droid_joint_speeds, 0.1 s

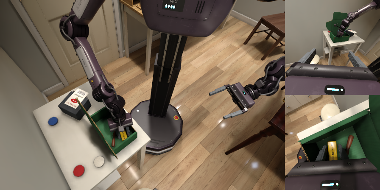R joints 7 42 -55 90 -23 -38 -129, 373 -166 21, 28 16 -95, 52 -86 0, 38. L joints -29 88 -57 110 31 42 -143, 224 242 219, 43 -84 -33, -89 -46 4, 110. Torso joints 945. Base. Camera 636 -36 801, -56 -9 -83, -19 98 3

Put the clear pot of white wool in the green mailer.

[-0.03, 0.14, 0.08, 0.26, -0.14, -0.10, 0.14, 0.65, 0.00, 0.00, 0.00, 0.00, 0.00, 0.00, 0.00, 0.00, 0.001, 0.000, 0.000, 0.00]
